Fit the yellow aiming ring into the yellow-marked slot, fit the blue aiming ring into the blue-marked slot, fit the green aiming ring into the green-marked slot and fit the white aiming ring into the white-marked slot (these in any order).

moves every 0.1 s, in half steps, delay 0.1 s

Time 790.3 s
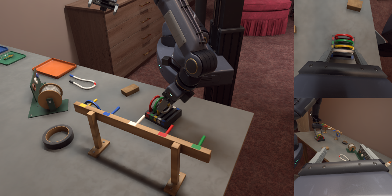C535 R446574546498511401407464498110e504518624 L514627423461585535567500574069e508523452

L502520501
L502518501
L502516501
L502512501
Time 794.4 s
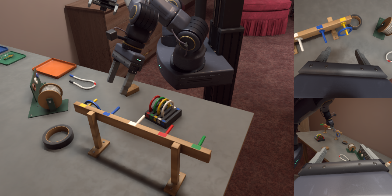C535 R446574546498511401407464498110e504517624 L470601415459585467438500579081e479541510

L457504484500460500500e469560526
L458506482500462500500e472558519
L463504484499468502500e478548510
L473504486499476502500
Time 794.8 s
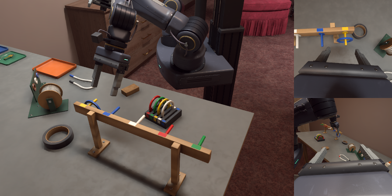C535 R446574546498511401407464498110e504518624 L461602412469585457419500559081e473552515

L484502491500486500500
L495502496500494500500
hold
hold
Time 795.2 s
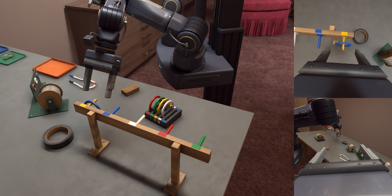C535 R446574546498511401407464498110e504518624 L458603410473585454414500551081e472555515

hold
hold
hold
L503498497
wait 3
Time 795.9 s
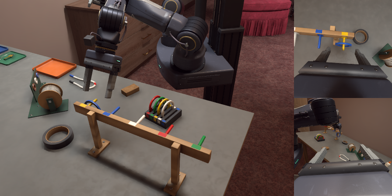C535 R446574546498511401407464498110e504518624 L458603410473585454414500551081e472555515

L498508495
L493518491
L488532482502502501500
L486540477
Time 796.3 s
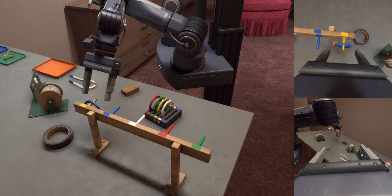C535 R446574546498511401407464498110e504518624 L456607408473585455414500551081e471556512

L488540477e484522476
L492534483
L495522487
L497512492
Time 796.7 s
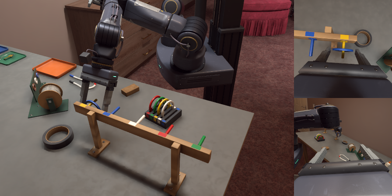C535 R446574546498511401407464498110e504517624 L454614404473585455414500552081e468559508

L499504497
hold
hold
L503498499500500500481
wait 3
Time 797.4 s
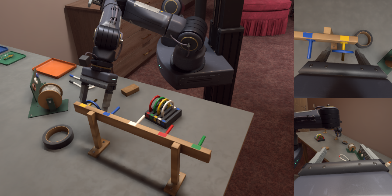C535 R446574546498511401407464498110e504517624 L454615403473585455414500552081e468560508

hold
hold
hold
hold
L506490507499500502490
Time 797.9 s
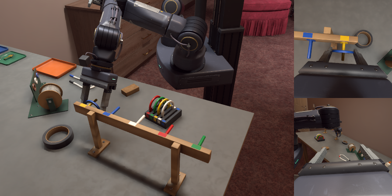C535 R446574546498511401407464498110e504517624 L454615403473585455414500552069e468560508

L512482518
L526480540500500500500
L539484556501502498500e519490556
L546488559500512500500e523482547
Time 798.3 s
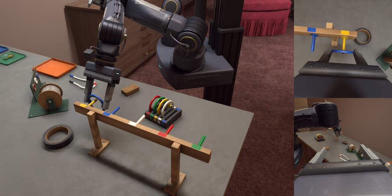C535 R446574546498511401407464498110e504517624 L457612409472585455414499552069e470557512

L549492547500524500500e524468526
L548496530500534500500e521456496
L547498516500538500500e518450473
L545498506500540500500e515450456
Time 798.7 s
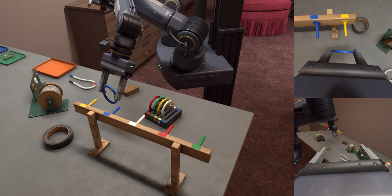C535 R446574546498511401407464498110e504518624 L467610418464585461426500567069e475551518

L544498504500540500500e515450445
L545498502500540500500e515452439
L546498500500540500500e515454435
L546498500500540500500e519458432
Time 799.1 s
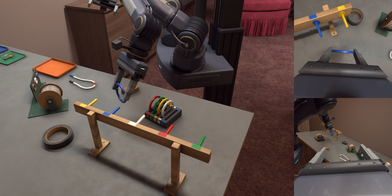C535 R446574546498511401407464498110e504517624 L477610419453585474451500587069e479538504

L543498501500540500500
L545498502500540500500
L545498502500540500500
L545498502500540500500
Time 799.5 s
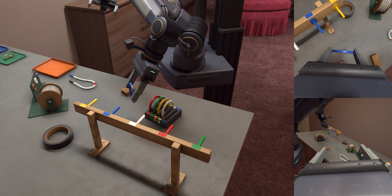C535 R446574546498511401407464498110e504518624 L486610419448584489478500598069e484530489

L547498503501540498500
L547500503501538498500e530480441
L544500504500538500500e531484444
L545500502500540500500e535484445
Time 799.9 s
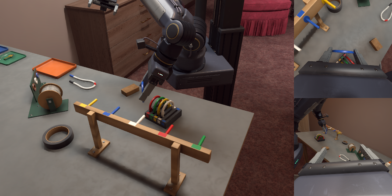C535 R446574546498511401407464498110e504517624 L494610419447585502503500600069e489526480

L547500503500540500500e536486448
L545502502500540500500e534488452
L547504503500540500500e533490453
L545506502500538500500e532494457
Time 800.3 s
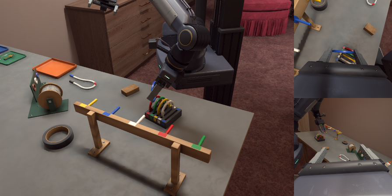C535 R446574546498511401407464498110e504518624 L504610420450585517532500595069e497523468

L547506503500538500500e531496459
L545508502500540500500e527500462
L544508504500538500500e522502464
L536508503500528500500
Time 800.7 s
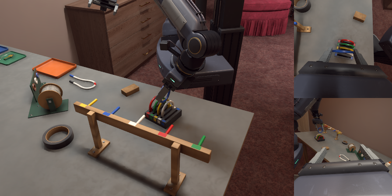C535 R446574546498511401407464498110e504518624 L513612420456584531558500582069e503522460

L525504502500516500500
L513502501500508500500
hold
hold
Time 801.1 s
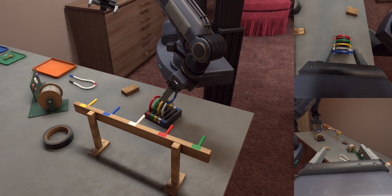C535 R446574546498511401407464498110e504517624 L517613420460584536567500575069e506522455

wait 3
L501500503
hold
hold
L502498501
hold
L502500501
L502510501498500499500
L502524501
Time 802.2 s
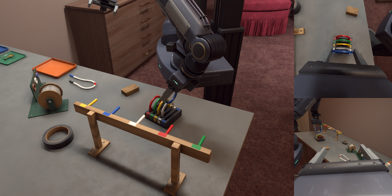C535 R446574546498511401407464498110e504517624 L517613420460584536566500575069e506522455

L503540499498500499500
L503550499499500497500
L503550499
L502542501498500499500
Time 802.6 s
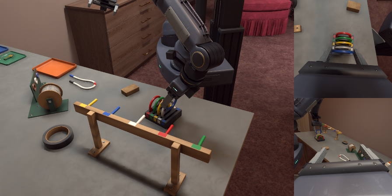C535 R446574546498511401407464498110e504517624 L517621420461585535566500575069e504525451

L502530501e489520484
L504522502e490516489
L502520501e491514490
L502518501e494512489
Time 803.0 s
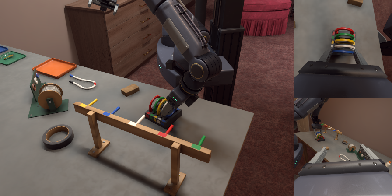C535 R446574546498511401407464498110e504518624 L517628420461585535566500575069e502530448

L502516501
L502512501
L502506501
hold
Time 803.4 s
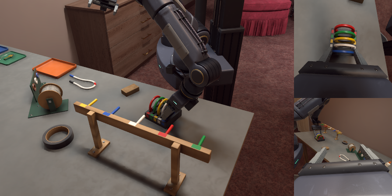C535 R446574546498511401407464498110e504518624 L517632420461585535566500575069e501532445

hold
L502500501500500500512
hold
hold
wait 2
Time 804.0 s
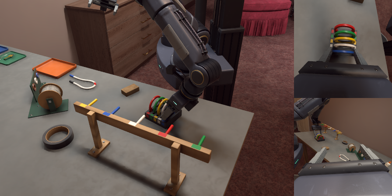C535 R446574546498511401407464498110e504518624 L517632420461585535566500575076e501532445

hold
L501490503
L501478503
L502452501
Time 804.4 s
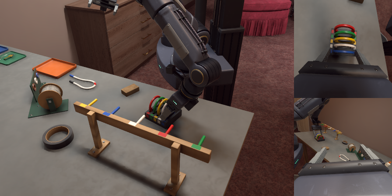C535 R446574546498511401407464498110e504518624 L517630420461585535566500575081e502531446

L505424498e518458545
L515406491e523458543
L530408476500500500500e530468522
L544422464e533480499
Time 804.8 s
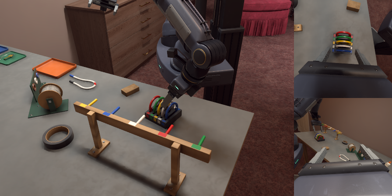C535 R446574546498511401407464498110e504518624 L520613418461586534566500575081e507522454

L547442462e531494483
L540462467
L527476479
L516488489
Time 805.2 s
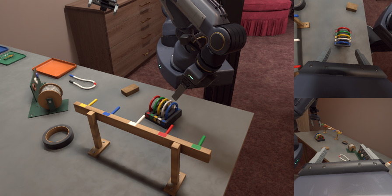C535 R446574546498511401407464498110e504518624 L527605411461586534566500575081e511522451

L508496497
hold
L502498501
hold
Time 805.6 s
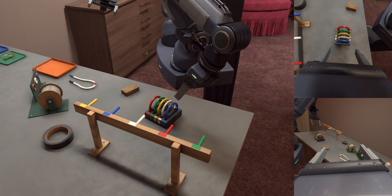C535 R446574546498511401407464498110e504518624 L528604410461586535566500575081e513522450

hold
hold
hold
hold
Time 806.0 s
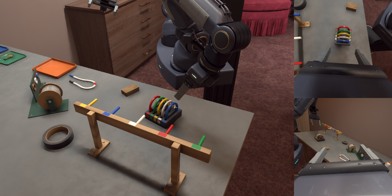C535 R446574546498511401407464498110e504518624 L528604410461586534566500575081e513522450

hold
hold
hold
hold
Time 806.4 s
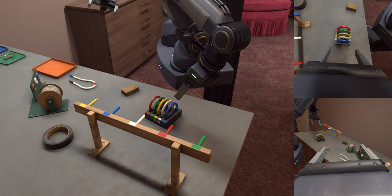C535 R446574546498511401407464498110e504518624 L528604410461586534566500575081e513522450

done
